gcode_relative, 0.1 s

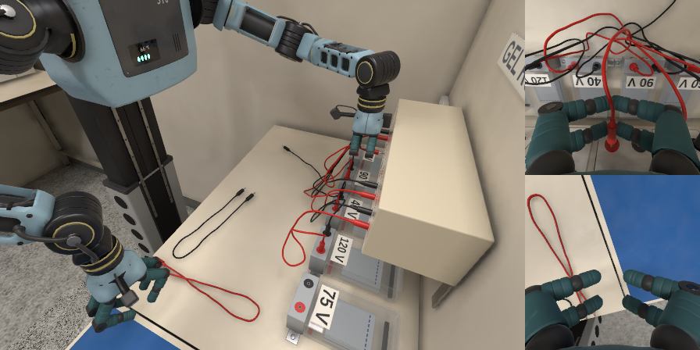R 278 -343 88, 15 0 -99, -31 -95 -5, 23, tips 19 -20 109, 19 20 109, -19 20 109, -19 -20 109. L 568 181 184, 8 0 -100, -3 100 0, 0, tips 19 4 107, 19 -5 107, -19 -11 106, -19 10 106. Base. Camera 591 -441 580, -36 69 -63, 89 45 -2

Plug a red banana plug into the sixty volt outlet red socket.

T1 G91 G1 X-0.9 Y0.0 Z0.3 A0.0 B0.0 C0.0 S23.6
T2 G91 G1 X2.7 Y-0.4 Z0.4
M100 (base) -0.3 0.0 0.0
